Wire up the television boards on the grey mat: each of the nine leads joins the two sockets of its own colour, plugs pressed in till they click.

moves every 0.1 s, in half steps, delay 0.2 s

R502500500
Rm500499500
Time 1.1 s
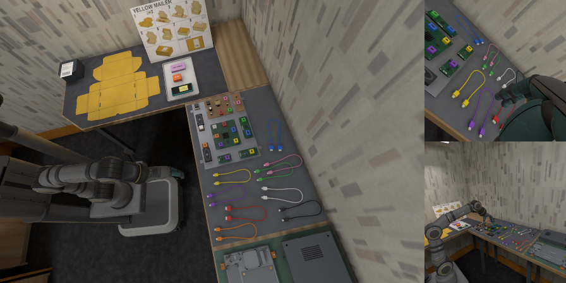C566 R440669292500600500600500510080t513490603i518589604m503590605e340649287

Ri498500500m500484499
Ri496500500m500463488
Ri496500500m501453468
Ri497500500m502463463
Rm501483472
hold
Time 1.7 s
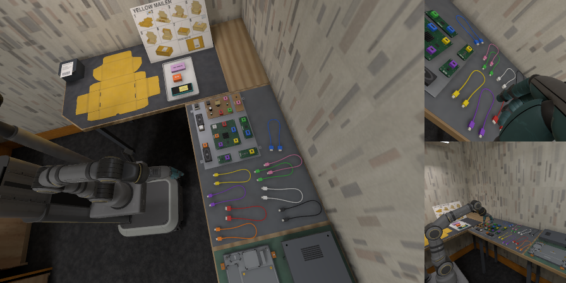C566 R440669292500600500600500509065t513490603i514589604m504546585e341649287

Rm500498494
Rm500500496
R500496498
R500488498e500490500
R500476498e500476500
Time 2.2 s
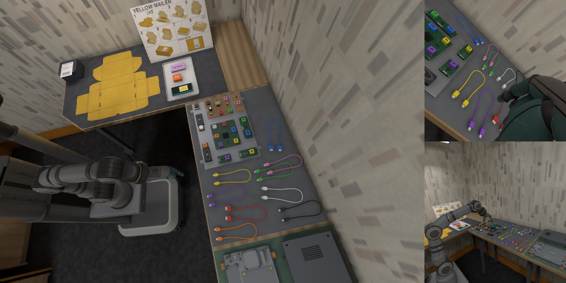C566 R440669292500600500600500509060t513489603i513589604m505536563e340649287

R502464500e500462500
R502452500e500452500
R502440500e504446500
R502432498e504444500
R502436498e504442500
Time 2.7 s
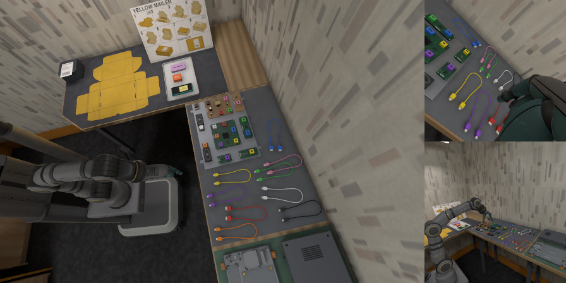C566 R440663292500600500600500509061t513489603i513589604m505537563e341644287

R502440500e500442500
R500440500e500442500
R500442500e500442500
R500442498e500442500
R502442498e500442500
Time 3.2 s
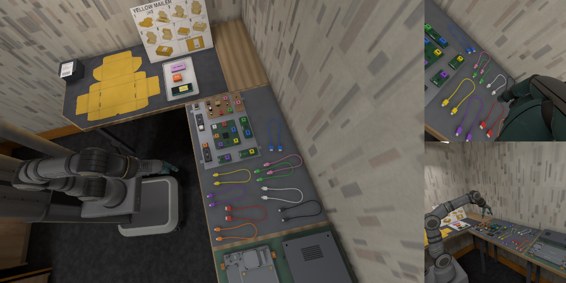C566 R440650292500600500600500509061t513489603i513589604m505537563e341633287

R502444500e500442500
R502442500e500442500
R502442500e500442500
R502442500e500442500
R502444498e500442500
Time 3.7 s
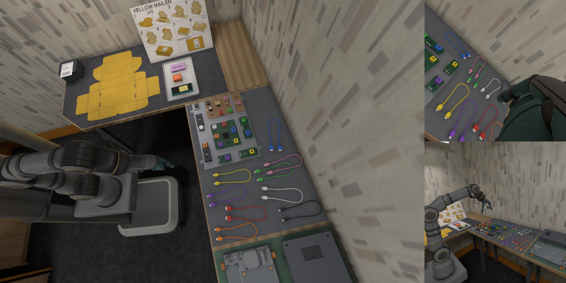C566 R440639292500600500600500509061t513489603i513589604m505537563e341622287

R502444498e500442500
R500442498e500442500
R500442500e500442500
R500442500e500442500
R502444500e500442500
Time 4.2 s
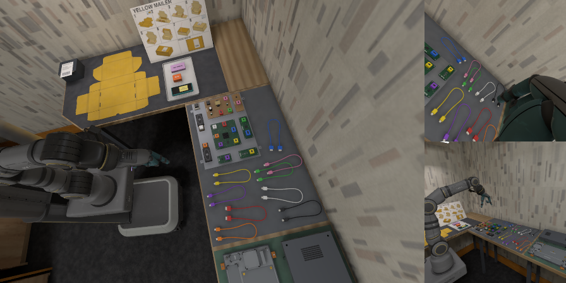C566 R440627292500600500600500509061t513489603i513589604m505537563e341610287

R502450498e498442500
R502460498e496448500
R502474498e496464500
hold
hold
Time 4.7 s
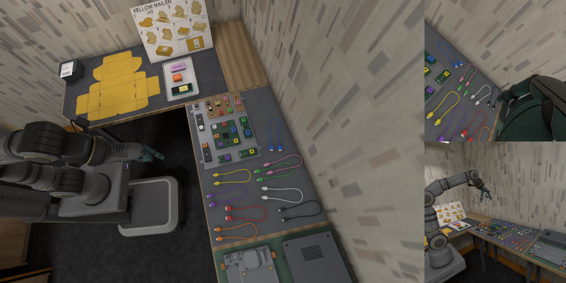C566 R440618292500600500600500510061t513489603i513589604m505537563e341599287

hold
hold
B502500501
B510499502
B521498504
B533497507
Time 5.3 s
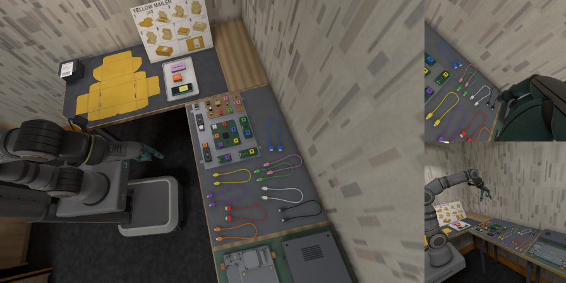C566 R440616292500600500600500510061t513489603i513589604m505537563e341596287

B543497510
B552496511
B558496513
B564495514
B568495515
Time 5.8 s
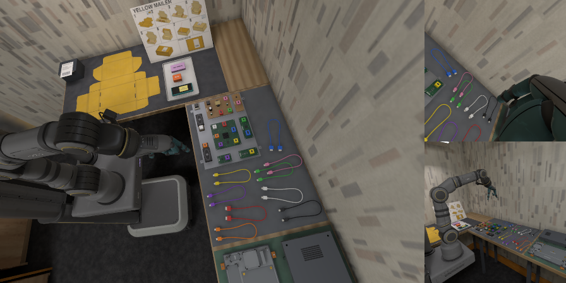C566 R461616296500600500599500513061t513489603i513589604m505537563e359596287

R502500500 B570495515
B569495515
B566495514
B562495514
B557496513
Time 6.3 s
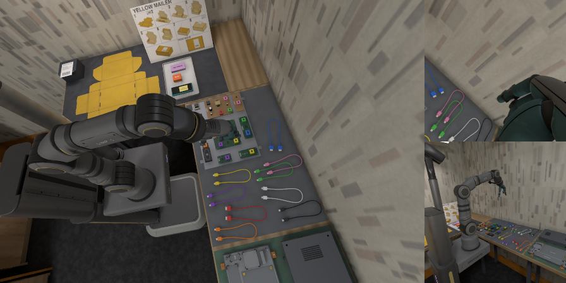C566 R496617305500600500598500518061t513489603i513589604m505537563e394596290

B549496511
B540497508
B529498506
B518499504
hold
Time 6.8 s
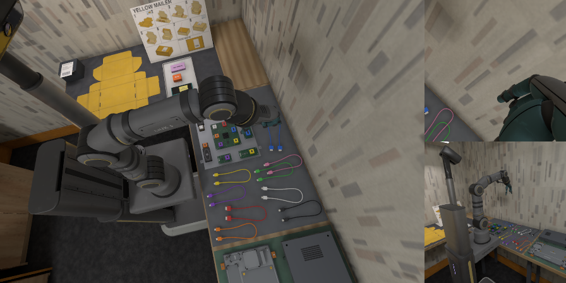C566 R521617312500600500598500522061t513489603i513589604m505537563e421596294

hold
hold
hold
hold
hold
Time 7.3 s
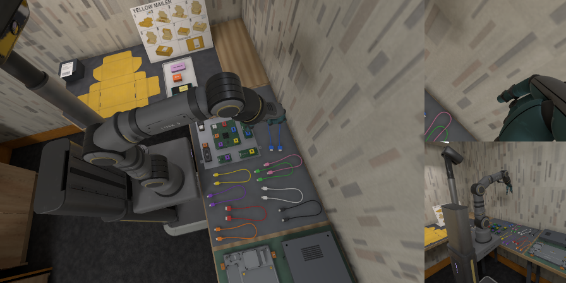C566 R523616313500600500597500522061t513489603i513589604m505537563e426596295

R502500502502500500500
R502500506506500500500
R502500514512498500500
R499500522518496498500
R499500532526496497500
R499498540532496497500
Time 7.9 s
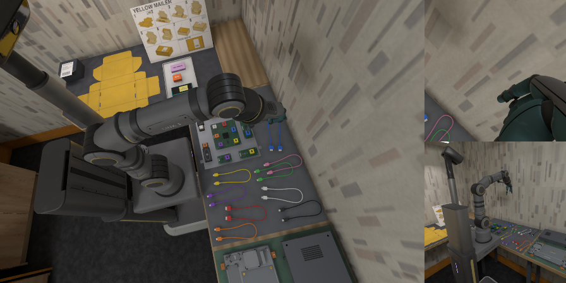C566 R524617314500600504597499523061t513489603i513589604m505537563e426596295

R501494548540498497500
R503488552548498495500e486500504
R503480556556500495500e484502506
R505472556562504494500e482502508
R507462552568508492500e480502505
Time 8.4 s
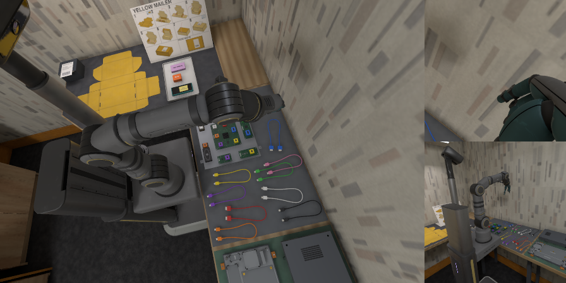C566 R523615324502596528597491524061t513489603i513589604m505537563e424597294

R511454544574512492500e478502505
R515444532578518492500e476502505
R522438519584524494500e476502507
R526434499588530494500e474504509
R533434477592538496500e474504511
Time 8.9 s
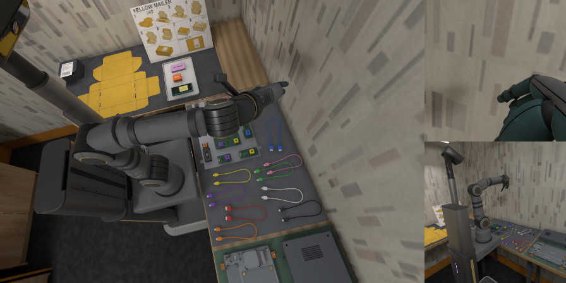C566 R525607335511572569597477509061t513489603i513589604m505537563e420597295

R539436449596548498500e472506513
R548444417602562505500e472506515
R557458377612580515500e472508517
R560480343619596525500
R552506327617604533500
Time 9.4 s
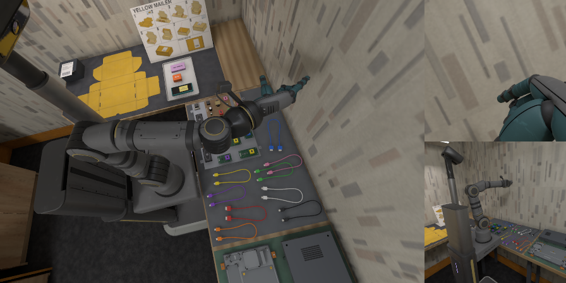C566 R533592328537518591592484465061t513489603i513589604m505537563e415598298

R536528327605606535500
R518546334581606536500
R506562342551604539500
R498584348513600550500
R494608354472586575500
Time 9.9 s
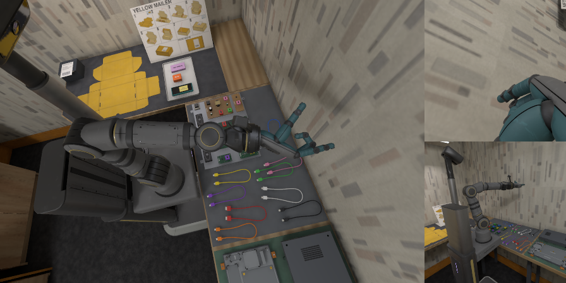C566 R543593294588480542547542422061t513489603i513589604m505537563e411599300

R491626368445564599500
R489632388435536616500
R486630408437514624500
R480624423447498627500
R472618435457488623500
